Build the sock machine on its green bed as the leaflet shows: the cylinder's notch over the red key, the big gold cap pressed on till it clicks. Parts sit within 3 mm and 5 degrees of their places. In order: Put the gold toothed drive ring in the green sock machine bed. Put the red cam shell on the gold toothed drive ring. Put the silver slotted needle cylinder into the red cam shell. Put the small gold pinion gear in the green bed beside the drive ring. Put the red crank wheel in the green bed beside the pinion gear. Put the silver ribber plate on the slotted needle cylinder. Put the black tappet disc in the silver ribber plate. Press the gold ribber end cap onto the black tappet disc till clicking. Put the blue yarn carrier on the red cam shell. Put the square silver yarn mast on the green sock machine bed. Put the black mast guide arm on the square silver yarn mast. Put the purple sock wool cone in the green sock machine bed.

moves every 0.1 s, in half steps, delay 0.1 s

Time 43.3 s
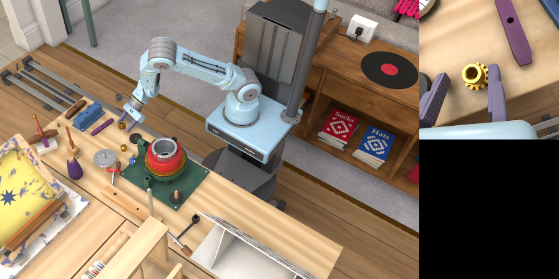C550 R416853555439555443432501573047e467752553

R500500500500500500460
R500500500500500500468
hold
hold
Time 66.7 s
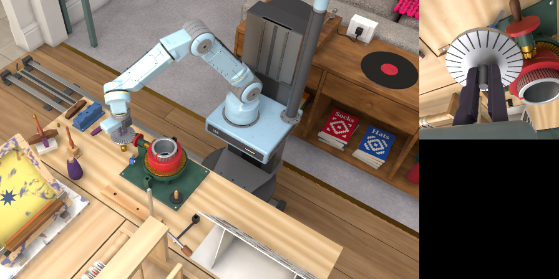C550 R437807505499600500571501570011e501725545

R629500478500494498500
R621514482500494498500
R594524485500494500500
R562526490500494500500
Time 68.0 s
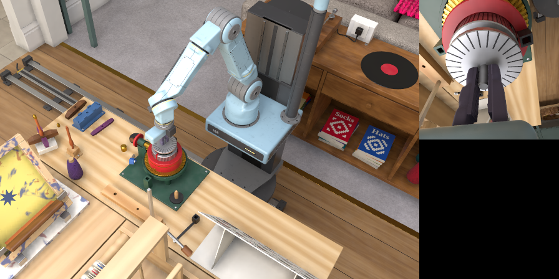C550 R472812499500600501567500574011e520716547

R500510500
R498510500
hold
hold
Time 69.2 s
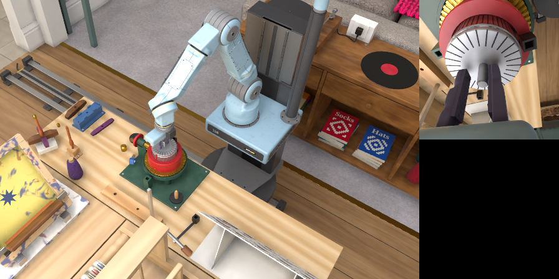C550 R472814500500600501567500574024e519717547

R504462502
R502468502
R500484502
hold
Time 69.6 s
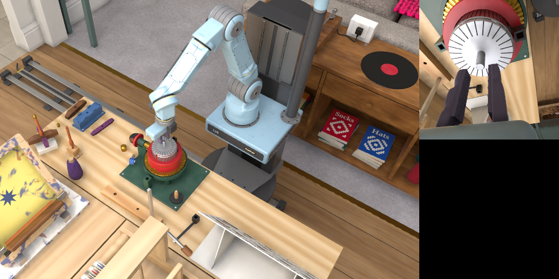C550 R473807500499600501567500575024e522715550

hold
hold
R485494520500510500512
R471492543500522500527
R454508571500532500500
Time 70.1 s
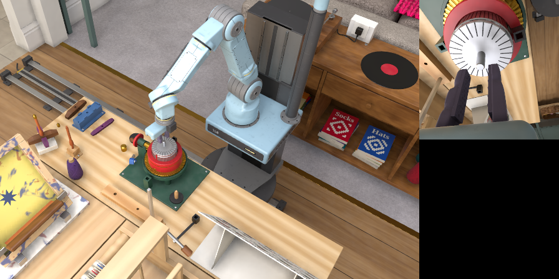C550 R471807503499600501570500571027e522714552

R441530586500538500532
R437550592500540500500
R441562588500538500514
R446574582500536500500
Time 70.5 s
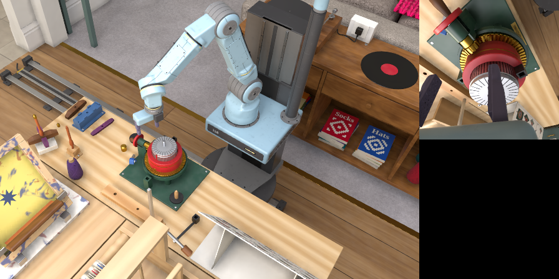C550 R458814521500600501587500549066e514716554

R448584578500532500500
R456592567500528500500
R464596557500526500500
R475582537500518502500
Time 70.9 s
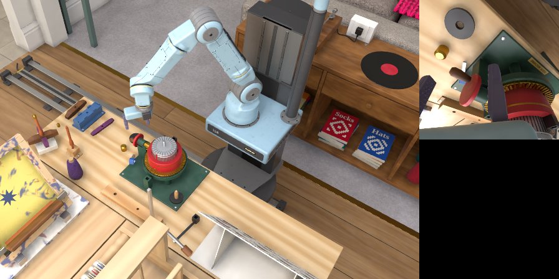C550 R448833537501600500596499527072e499724552

R485558522500510502500
R494530510
R498510504500502500500
hold
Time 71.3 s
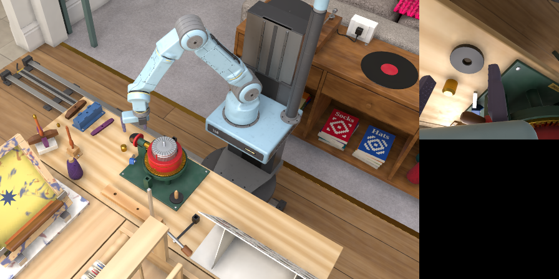C550 R445844541501600500598499520072e493728552

hold
R498516492
R496534488502500500500
R494544484
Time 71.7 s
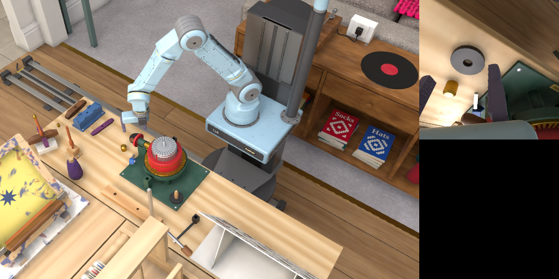C550 R445846540501600500598499520072e490730550

R494542486e475526475
R494534492
R494524496
R496512500
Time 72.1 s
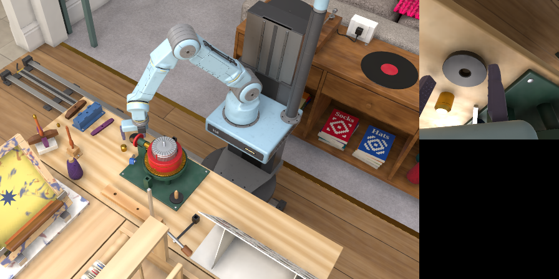C550 R444854538501600501598499520072e486734547

hold
hold
R500500500500500500460
R500500500500500500460
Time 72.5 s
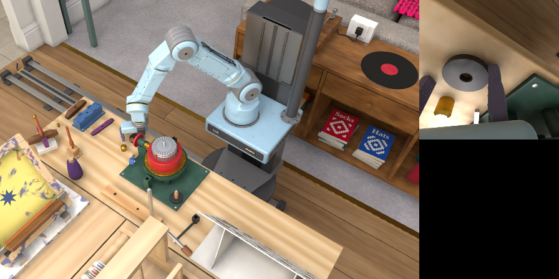C550 R443855538501600501598499520072e485735547

R500500500500500500460
R500500500500500500460
R500500500500500500460
R500500500500500500490
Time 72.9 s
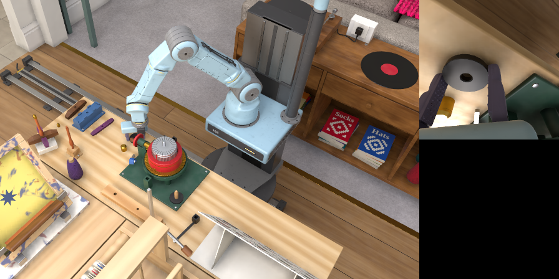C550 R443855538501600501598499520053e485735546

R500500500500500500490
R500500500500498500490
hold
hold
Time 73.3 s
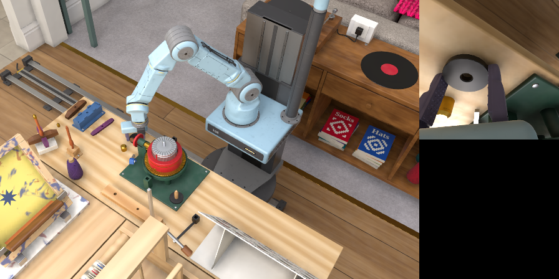C550 R443855538501600501598499520053e485735547

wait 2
R500478500
R500454498
R502428496
R504408494
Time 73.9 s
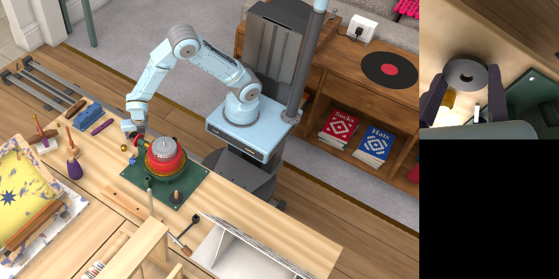C550 R443850538501600501598499520053e488733547

R510388490
R515380482
R525380471
R533384461500500500500
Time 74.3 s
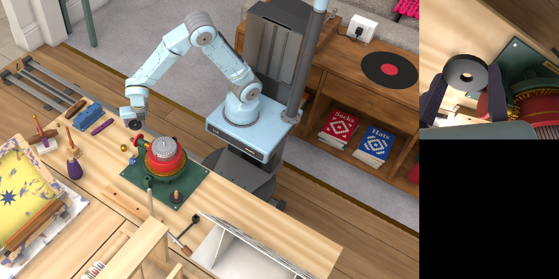C550 R445828535500600501598500520053e502722552

R546396447
R558410434
R570434420
R579458410500500500500
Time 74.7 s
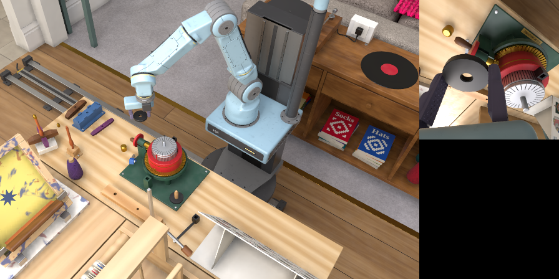C550 R455805525500600501598500520053e518714555

R581488408
R579510410
R560526432
R539530455
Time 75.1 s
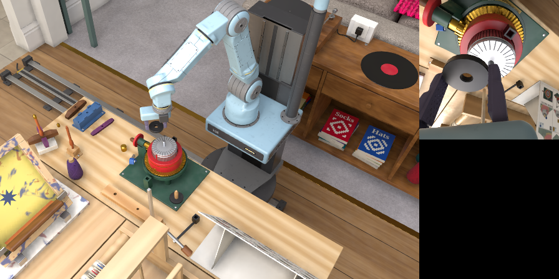C550 R472801506500600501598500520053e526713553

R517520480
R504506494
hold
hold
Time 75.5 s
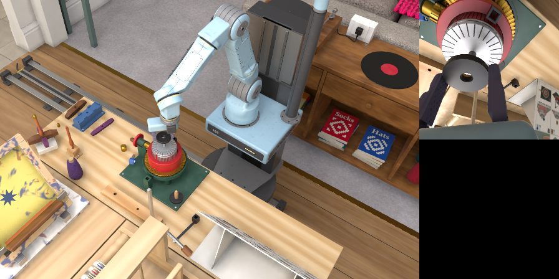C550 R477806500500600501598500520053e526713550

R500510498498500500500
R500520498496500500500
R500522500
R500520500
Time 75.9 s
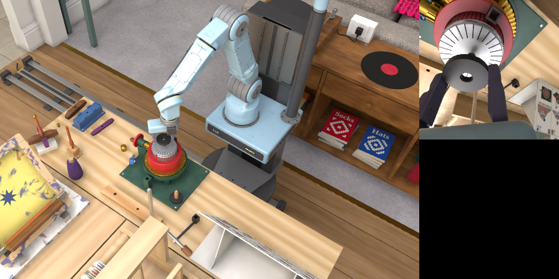C550 R477808500500600499598500520053e525714549

R500526500
R500534500
R500530500
R500520500
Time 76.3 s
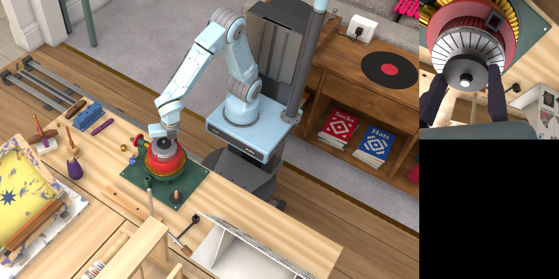C550 R478815500500600499598500520053e523715547

R500510500
hold
hold
R500502500500500500512
hold
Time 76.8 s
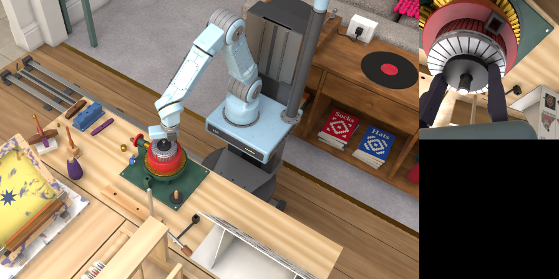C550 R477816500500600499598500520053e522715546

hold
hold
hold
hold
R502492502
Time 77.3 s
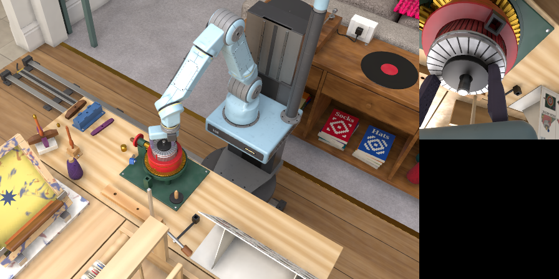C550 R477817500500600499598500520065e522716546

R504480502
R506466502
R506458500
R504462500
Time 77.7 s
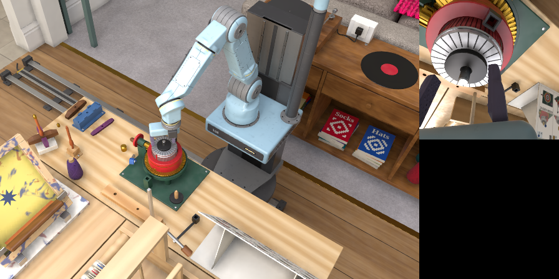C550 R478811500500600499598500520065e524714548

hold
hold
hold
hold
R484494504498522498496
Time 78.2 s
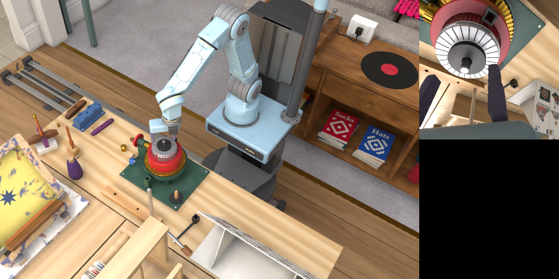C550 R479808500500600499598500520065e526713550

R468488509498544496493
R454492515498558494500
R447500516498566492497
R445508518498568492500e475514479
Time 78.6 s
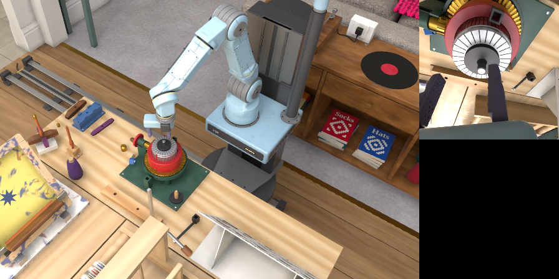C550 R473806502502600498600497493058e524714549

R445512518500566492497
R443516518500566490500
R439520518500568490500
R441524518502566490500
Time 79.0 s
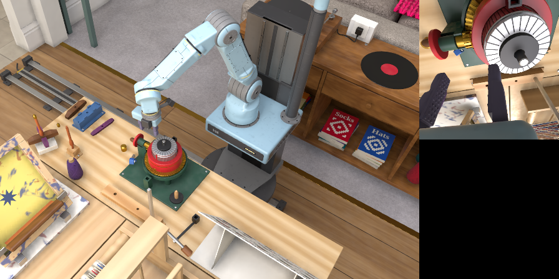C550 R461809505508600495583491445052e517718545

R443526518502566490495
R441530518502566490500
R441534520504566488500
R443538516506564488500
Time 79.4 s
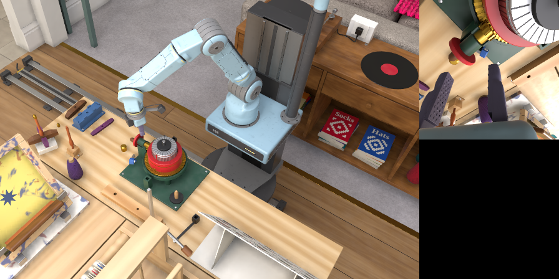C550 R448814509512599491545487412047e507724539

R443542516506566488497
R445546516506566488500
R445552516506564488500
R447562516506566486500
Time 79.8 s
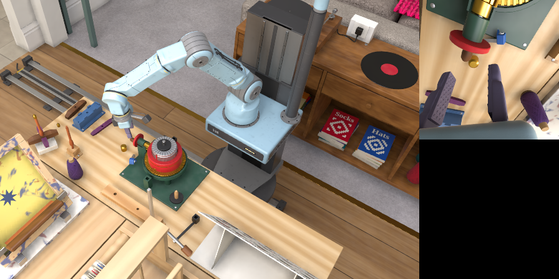C550 R436823513517598489496490401044e496733534

R452570515506564486500
R464566511506552488500
R476554507506536492500
R488530502502518496500
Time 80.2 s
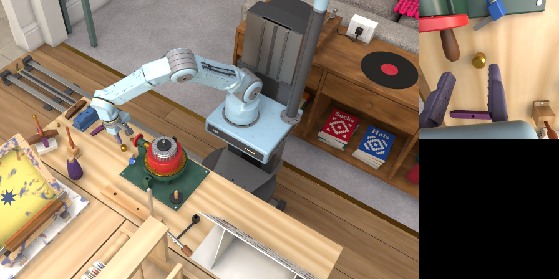C550 R425837516521597486452497412044e484746529

R496510500500506500500
hold
hold
R500520508
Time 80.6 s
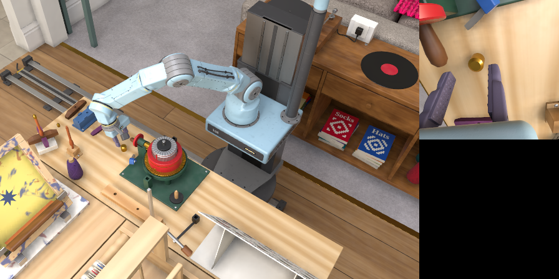C550 R424841516521597485445499417044e482749528

R500538516
R502546514e486524492
R506538506
R508532500502498500500
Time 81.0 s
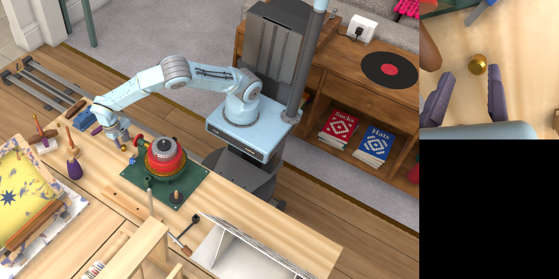C550 R424848519521597485445499417044e480752527

R508524502
R506514500500500500500
hold
hold
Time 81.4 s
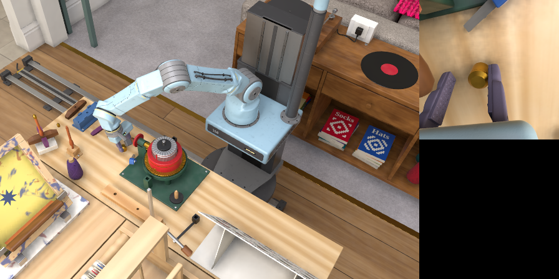C550 R426853519521597486445500416044e479754526

R498500500500500500460
R500500500500500500460
R500500502500500500460
hold
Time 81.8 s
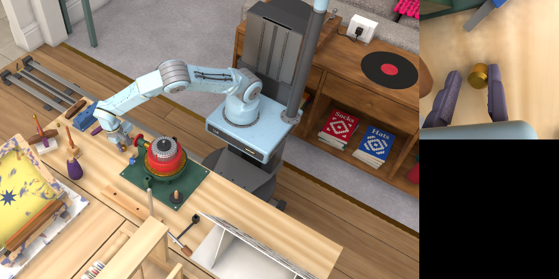C550 R425853519521597485445500416029e479754526

hold
hold
hold
hold
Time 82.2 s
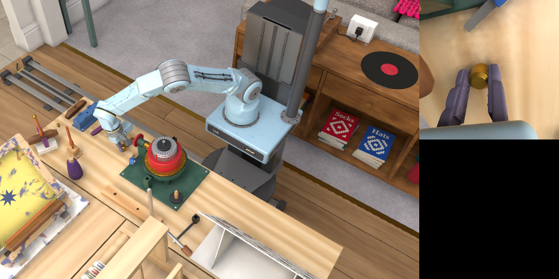C550 R425853519521597485445499416023e479754526

R500480498
R500456498
R504430498500502500500
R506414496500504500500
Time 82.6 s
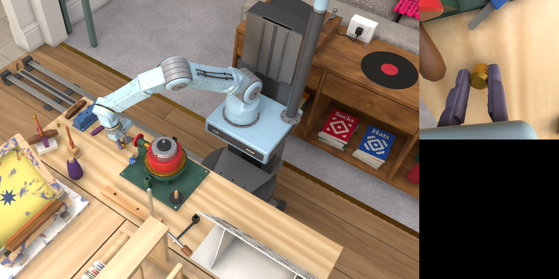C550 R425847519521597485445499417023e481752527

R512396492500506500500
R518384491500510500500
R528382485500512498500
R541384477500514498500
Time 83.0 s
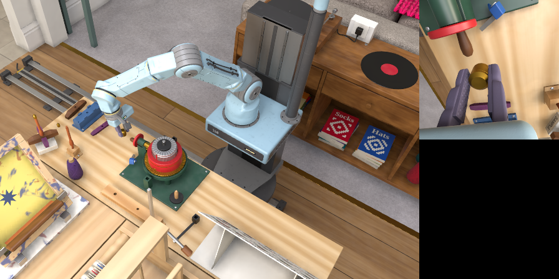C550 R429824517520597484440499420023e490740530

R559396468500518500500
R575412460500522500500
R589436453500526498500
R598458449500530498500
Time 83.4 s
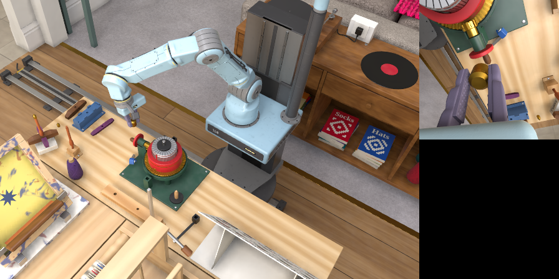C550 R443802510517597481429499430023e506727533

R604486445500532498500
R602510445500532498500e582472502
R579526458500526500500e560486496
R547528475500520500500
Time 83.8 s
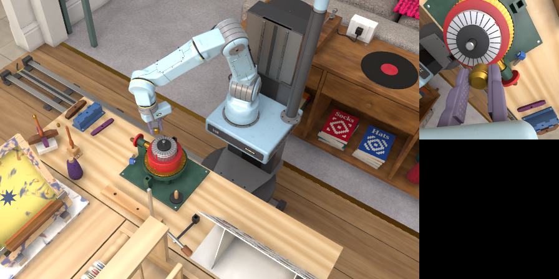C550 R464801499514597478414500448023e525719535

R520518491498512498500
R506508496
R500502500500500500500
R500500500
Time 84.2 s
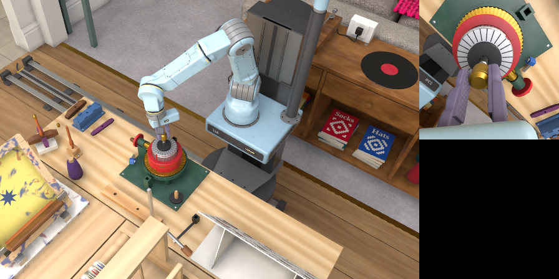C550 R469805497513596476411500455023e530718535

hold
R500500500
R500508496
R500516494502500502500
R500520496
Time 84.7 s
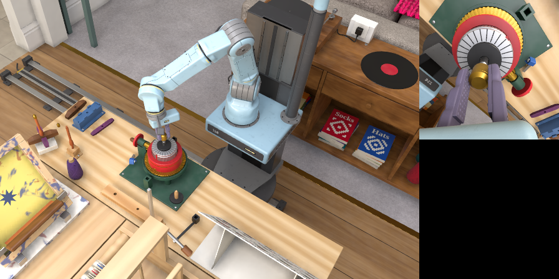C550 R469805496512596477411500455023e530718534

R502520498
R500522500
R500524500
R500520500
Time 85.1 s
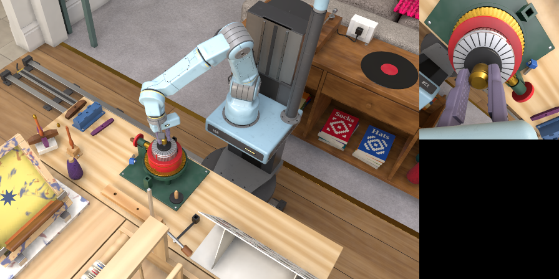C550 R469810496512597477411500455023e529720532

R500514500
R500512500
R500516500
hold
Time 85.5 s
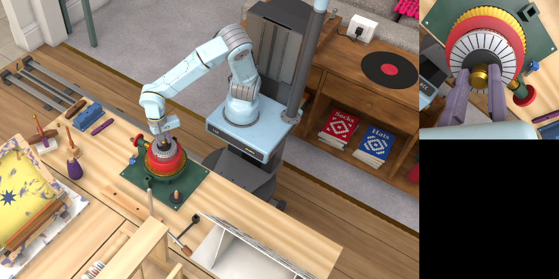C550 R469812496512597477411500455023e528720531

hold
R500508498
R500502498
R500496498
R500490500
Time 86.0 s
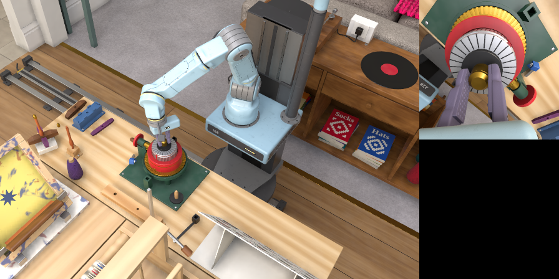C550 R469812496512597477411500455023e528721531

R500490500
hold
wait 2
R500502500
R500506500
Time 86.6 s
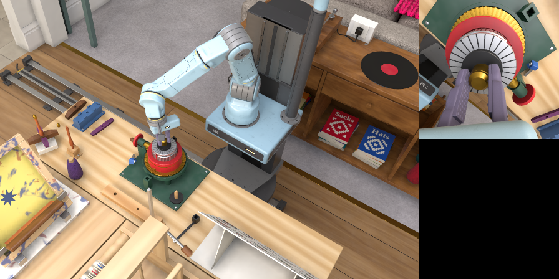C550 R469811496511597477411500455023e529720531

R500506500
hold
hold
R500500500500500500513
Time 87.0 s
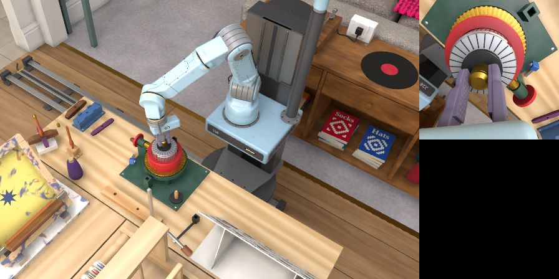C550 R469812496511597477411500455023e528720531

hold
hold
hold
R498494500
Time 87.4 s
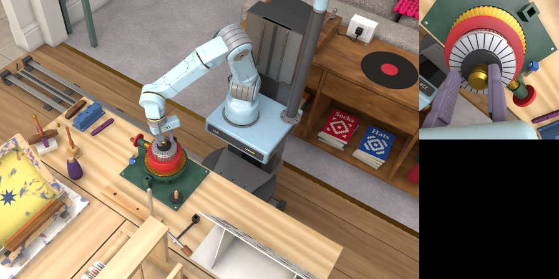C550 R469812496511597477411500455036e528720531

R494482502
R490470506
R490462508
R494468506
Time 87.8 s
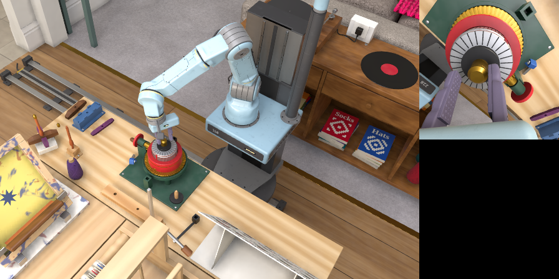C550 R468809496511597477411500455036e529720532

hold
hold
hold
hold
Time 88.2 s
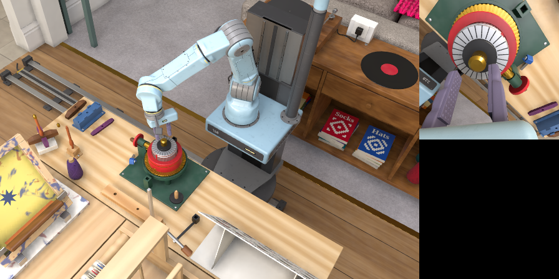C550 R467805497511597477411500455036e529719534

R494496502506478504500
R486492502512456508500
R480494499514444506500
R478500497516438506500
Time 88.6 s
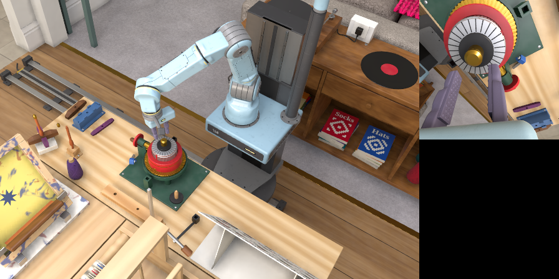C550 R465804497512598485422500437036e528719533

R476508497518434505500
R476514495518434501500
R476518495518436499500
R476520497516436496500
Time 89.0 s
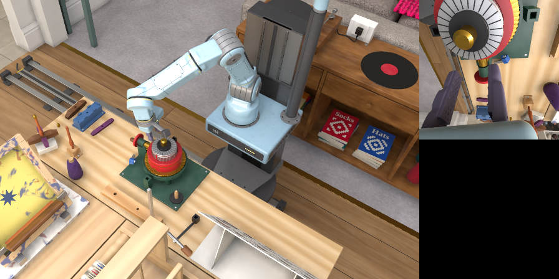C550 R460805496513599504462508408036e522723528

R476522497516434492500
R474526497518434489500
R476528495518436487500
R476530497516436484500
